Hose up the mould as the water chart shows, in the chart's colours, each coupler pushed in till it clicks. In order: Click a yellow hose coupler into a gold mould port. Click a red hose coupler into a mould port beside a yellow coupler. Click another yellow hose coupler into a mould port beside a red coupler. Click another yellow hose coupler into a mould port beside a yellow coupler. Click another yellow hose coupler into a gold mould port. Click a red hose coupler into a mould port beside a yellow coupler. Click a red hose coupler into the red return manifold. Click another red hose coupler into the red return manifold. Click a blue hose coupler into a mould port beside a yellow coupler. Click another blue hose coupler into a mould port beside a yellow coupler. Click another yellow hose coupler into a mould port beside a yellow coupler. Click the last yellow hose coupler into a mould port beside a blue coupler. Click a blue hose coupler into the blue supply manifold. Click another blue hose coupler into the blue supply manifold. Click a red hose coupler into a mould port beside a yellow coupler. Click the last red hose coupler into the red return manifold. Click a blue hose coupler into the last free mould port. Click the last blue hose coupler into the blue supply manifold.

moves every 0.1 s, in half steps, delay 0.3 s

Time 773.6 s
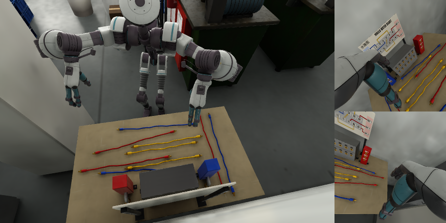C556 R393666390501600500486500401119t521486652i530630654m506630655e313661481 L537662363500600500514500599119t522514652i530370654m506370654e607675451

hold
B504501505
B515502518
B530505537
B543508553
B552511564
B556512569
B555511568
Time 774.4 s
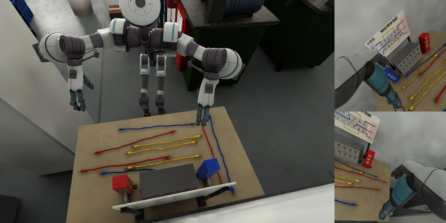C556 R403665380501600499493499400119t521486652i530630654m506630655e316661468 L549660362500600499507501600119t522514652i530370654m506370654e612675453

B549510561
B539507548
B525504531
hold
hold
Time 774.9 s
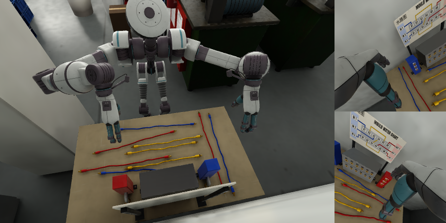C556 R451666340500600501516501401119t521486652i530630654m506630655e345661408 L597662356499600500484500599119t522514652i530370654m506370654e636675461

hold
hold
hold
hold
hold
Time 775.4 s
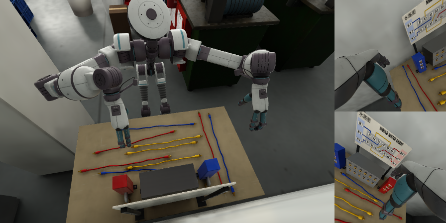C556 R457665337501600500519500402119t521486652i530630654m506630655e353660395 L602661358500600500481500598119t522514652i530370654m506370654e641675464

hold
hold
hold
hold
E490505
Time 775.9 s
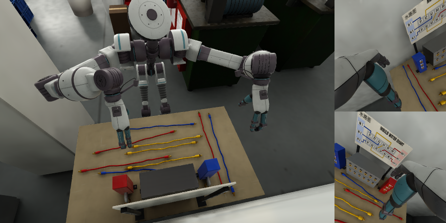C556 R458666336501600501519500402119t521486652i530630654m506630655e353661395 L603662357500600500481500598119t522514652i530370654m506370654e641675464

E466516
E437529
E420537
E425534
hold
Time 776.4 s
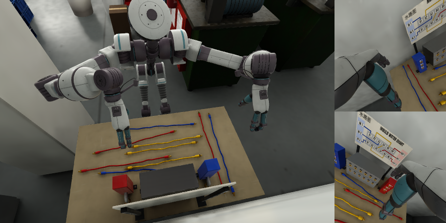C556 R458666336501600501519500402119t521486652i530630654m506630655e353661395 L603662357500600500481500598119t522514652i530370654m506370654e641675464

hold
hold
hold
hold
hold
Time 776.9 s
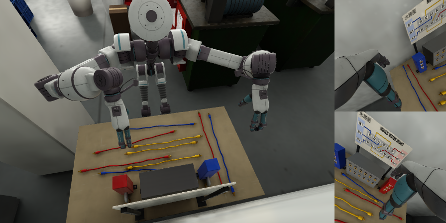C556 R458666336501600500519500402119t521486652i530630654m506630655e353661395 L603662357500600500481500598119t522514652i530370654m506370654e641675464

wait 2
Ri498500500m500488500
Ri495500500m500458491
Ri493500499m501433464
Ri494500499m503442446
Rm501470456
Rm501492479
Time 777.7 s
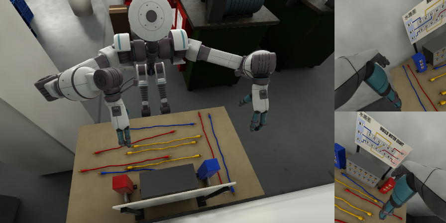C556 R458666336501600500519500402107t521486652i526629653m506599650e353661395 L603662357500600500481500598119t522514652i530370654m506370654e641675464

Rm501497492
Rm500500494
hold
hold
hold
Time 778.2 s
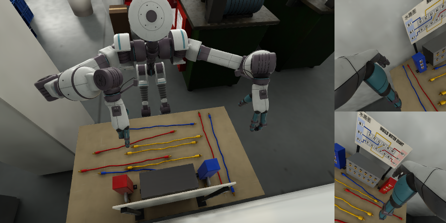C556 R458666336501600500519500402085t521486652i522629653m508553597e353661395 L603662357500600500481500598119t522514652i530370654m506370654e641675464

R510510502500500498500t500501500i500492502
R523522506501500496500t500505501i500488502
R542540512501500494500t500508501i500487501
R560556517502500490500t500509501i500489500
R577574521503500486500t500510500i500490500
R587582525503500484500t500510500i500490499
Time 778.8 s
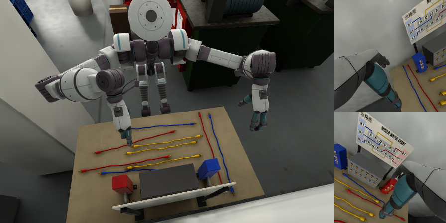C556 R461669337502600501519500402077t522490653i522619655m508555593e353662395 L603662357500600500481500598119t522514652i530370654m506370654e641675464

R593588526503502484500t500511500i500489493
R593588526503502482500t500511500i501489488
R593588526501500482500t500510497i502491484
R592588528501500482500t501510491i503492488e539550479
R592588528503500484500t502511483i502491493
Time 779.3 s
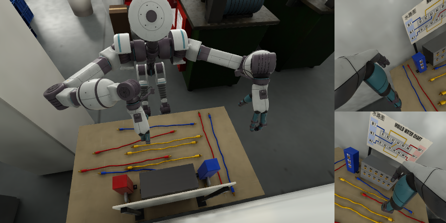C556 R482688343514599503518501402051t522506653i522600650m508555593e361671389 L603662357500600500481500598119t522514652i530370654m506370654e641675464

R592588528503500484500t502509483i501491498
R593588526501500482500t501508489i500497500
R591588525501502482500t500509496i500497500
R591588525501502482500t499502501m500500499
R593588526501500482500t500504501i501492497m500500497
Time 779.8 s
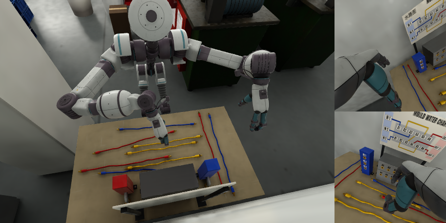C556 R507711350528596506518501402026t524523635i525585635m508554593e372685383 L603662357500600500481500598119t522514652i530370654m506370654e641675464

R593588526501500482500t500497499i500499500m501500500
R590588527503502484500t501501499m500500501
R581588524503502486500t500504499
R570586519501502486500t501506498i501496498m500500499
R548578513500502490500t501511496i502489495m500499496
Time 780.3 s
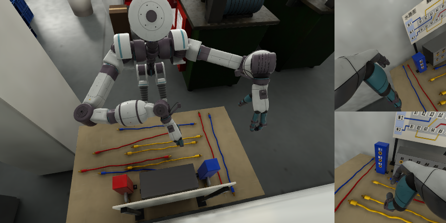C556 R531733357541591508518500402020t524528634i526582634m509554592e387703380 L603662357500600500481500598119t522514652i530370654m506370654e641675464

R531566508499500494500t500499500i500501500m500500501
R514548503499500496500t500498502m500500502
R504532501t499496502
R500514500i499503501
hold
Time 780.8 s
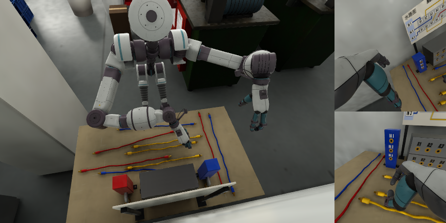C556 R545752361548587509517500401011t525535632i526579633m508554592e398719382 L603662357500600500481500598119t522514652i530370654m506370654e641675464

hold
R510506502
R522514504
R535526509
R543536508
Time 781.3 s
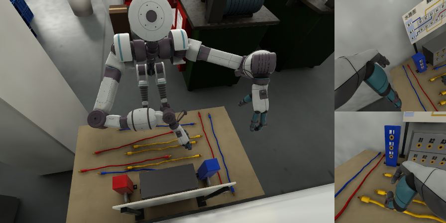C556 R546755361549587508517500401016t524533633i525584635m508554593e398722383 L603662357500600500481500598119t522514652i530370654m506370654e641675464

R537542509
R522540504
R507532503
R502522500
R500512500
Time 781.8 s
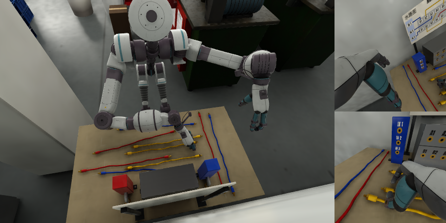C556 R554763363549587509517500401016t524533633i525584635m508554593e406726384 L603662357500600500481500598119t522514652i530370654m506370654e641675464

hold
hold
Rt499500501
Rt499501501i500499500
R500502500t499504501i500495501
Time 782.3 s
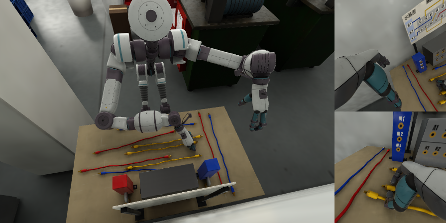C556 R555766364549587509517501401016t525533633i525584635m508554593e407728385 L603662358500600500481500598119t522514652i530370654m506370654e641675464

R502498500i501495500
Rt500504500i501495500
R500506498t500503500i501495500
R500510498i500495500
R500512498t500500499i500495500
R500512498t499498500i500495500
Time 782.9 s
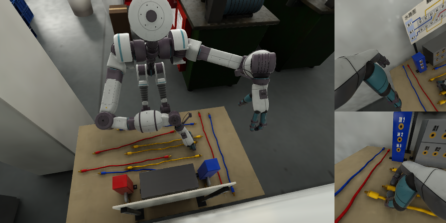C556 R555765364549587509517501401011t524535634i526579635m508554593e407728384 L603662358500600500481500598119t522514652i530370654m506370654e641675464

R500512498i500495500
R500512498i501495500
Ri501495500
Rt499503499i500497498m500500499
Rt500512496i502490494m500500497
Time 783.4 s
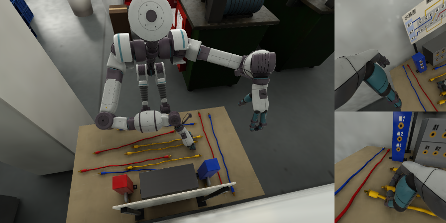C556 R555766364549587509517500401007t525535633i527572636m508554593e407728385 L603661358500600500481500598119t522514652i530370654m506370654e641675464

Rt501520493i503484490m500499496
Rt501521491i504482488m500500496
Rt501521491i503481489m500500496
Rt501522490m500500496
Ri504481488m500500496
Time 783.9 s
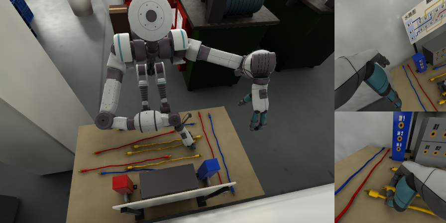C556 R555766364549587509517501401004t525537632i528568635m509554591e407729385 L603661358500600500481500598119t522514652i530370654m506370654e641675464

Ri504480488m500500496
R501510496
R501504496t501523490m500500496
R501494496
R497480493498504500500
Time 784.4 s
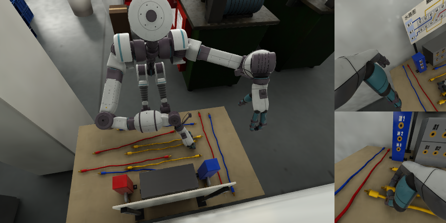C556 R555766364549587509517501401003t525537633i528567635m509554584e407729385 L603661358500600500481500598119t522514652i530370654m506370654e641675464

R489466492500510500500t502524489i504480487m500501498
R476456487502524500500
R463454483502536500500
R450460476504548501500
R440468470506558501500e511492494
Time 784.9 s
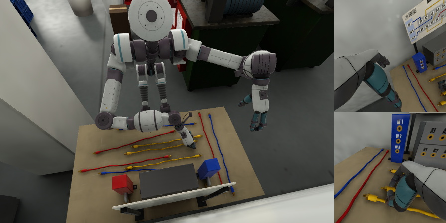C556 R554763363549587507514501401003t524538634i527567636m509554580e407727384 L603662357500600500481500598119t522514652i530370654m506370654e641675464

R437472468508564501500e514460478
R437472468508564501500e515426464
R437472466506564501500e516406460
R437474466506566501500e519404463
R437476466506566499500e520404467
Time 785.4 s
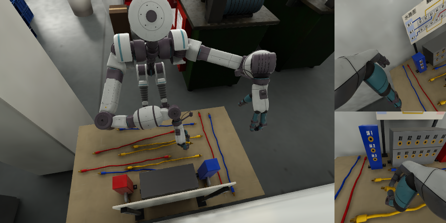C556 R541753356549586490471506404003t524538634i528567636m509555579e408724382 L603662357500600500481500598119t522514652i530370654m506370654e641675464

R437478466508566500500e522406472
R437480466508566500500e517410477
R438482464507566497500e518412481
R442486464505562497500e513424486
R446490461505558497500e512434490
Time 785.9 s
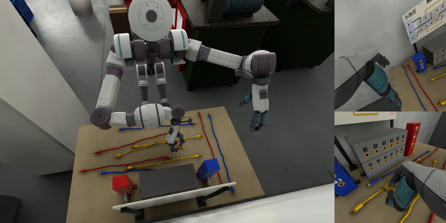C556 R525747346540586469425512435003t524538634i528567636m509555579e411702374 L603662357500600500481500598119t522514652i530370654m506370654e641675464

R460502454504546499500e516440493
R473514448504534499500e520440494
R490526445504520501500e525440495
R500528445502510500500e531444496
R507522452e531450498
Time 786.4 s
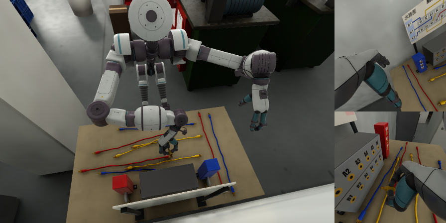C556 R510745336524586456403517481003t524538634i528567636m509555579e414684371 L603662357500600500481500598119t522514652i530370654m506370654e641675464

R505514464e523474498
R504506478
R500506488
R501500494
hold
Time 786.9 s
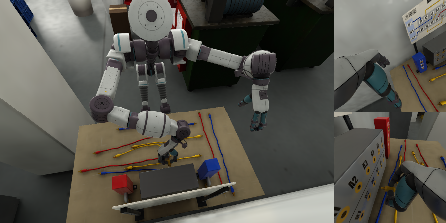C556 R510750323519587455402517491003t524538634i528567636m509555579e421671370 L603662357500600500481500598119t522514652i530370654m506370654e641675464

hold
R493494493494500499500
R486490487490502500500
R488490490
hold
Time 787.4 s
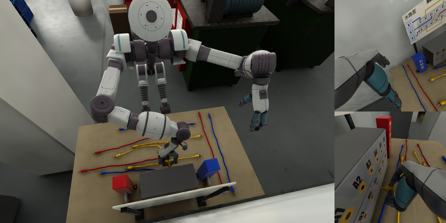C556 R510751322520587455402517491003t524538634i528567636m509555579e421672370 L603662357500600500481500598119t522514652i530370654m506370654e641675464

R500498500498500500500
R502500500
hold
R500500498
R501500494
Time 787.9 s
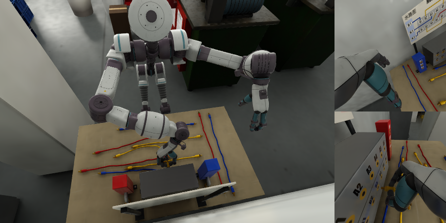C556 R508749319519585451402517491003t524538634i528567636m509555579e419671370 L603662357500600500481500598119t522514652i530370654m506370654e641675464

R504498489498500500500
R505498487
R502500488
R500502492
R497504495
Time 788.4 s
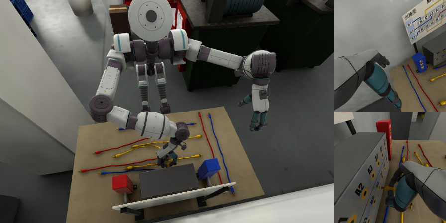C556 R508749318520584450402517491003t524538634i528567636m509555579e420671370 L603662357500600500481500598119t522514652i530370654m506370654e641675464

R496506497
R499506496
hold
R503498496
R503498494
